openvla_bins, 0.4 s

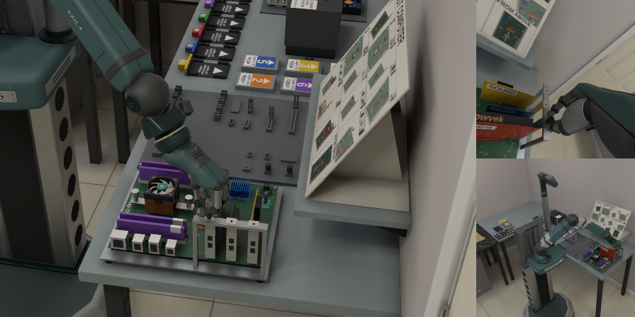R -52 94 1350, 1 82 58, 78 35 -51, 0, tips 9 37 125, 22 56 126, 7 44 70. Base. Camera 1040, 2 -80 -60

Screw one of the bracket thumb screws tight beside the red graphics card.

128 128 128 128 128 128 0 129 129 126 126 128 127 128 128 128 128 128 128
